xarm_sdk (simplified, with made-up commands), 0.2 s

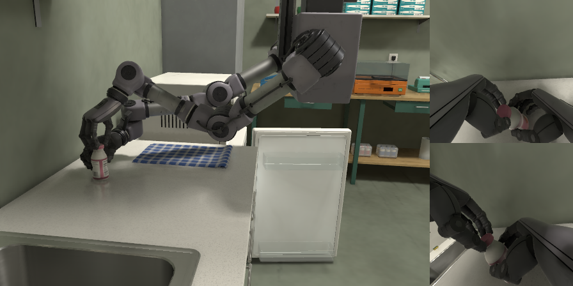R 659 185 969, -27 90 -34, 96 29 0, 36, tips 16 20 124, 23 72 126, 5 71 126, -13 67 121, -32 65 109. L 656 188 1022, 0 0 -100, -79 -62 0, 26, tips 15 -28 124, 22 -68 125, 5 -69 126, -12 -62 122, -31 -62 109. Base. Camera 259 1233 1333, 5 -96 -28, -100 -5 2
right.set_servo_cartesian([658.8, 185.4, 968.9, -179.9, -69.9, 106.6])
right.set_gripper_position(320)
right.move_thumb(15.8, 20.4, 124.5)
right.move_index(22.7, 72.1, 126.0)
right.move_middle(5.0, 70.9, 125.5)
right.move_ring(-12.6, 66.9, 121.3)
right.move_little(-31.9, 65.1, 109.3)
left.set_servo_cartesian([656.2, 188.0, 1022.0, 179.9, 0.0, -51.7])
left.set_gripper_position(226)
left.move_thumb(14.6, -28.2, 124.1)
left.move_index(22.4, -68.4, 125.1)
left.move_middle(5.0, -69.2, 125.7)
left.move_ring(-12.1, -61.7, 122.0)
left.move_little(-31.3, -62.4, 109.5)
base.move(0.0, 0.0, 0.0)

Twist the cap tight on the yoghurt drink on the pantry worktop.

right.set_servo_cartesian([658.8, 185.3, 969.1, -179.7, -70.0, 106.4])
right.set_gripper_position(186)
right.move_thumb(19.6, 52.3, 114.4)
right.move_index(21.7, 52.7, 120.8)
right.move_middle(5.0, 61.9, 122.5)
right.move_ring(-12.6, 63.0, 120.0)
right.move_little(-32.2, 64.9, 109.3)
left.set_servo_cartesian([656.0, 189.0, 1021.0, 179.9, 0.0, -69.7])
left.set_gripper_position(93)
left.move_thumb(17.5, -52.4, 115.8)
left.move_index(21.4, -52.9, 120.3)
left.move_middle(5.0, -57.2, 121.7)
left.move_ring(-12.2, -61.6, 122.0)
left.move_little(-31.7, -62.2, 109.5)
base.move(0.1, 0.1, 0.0)
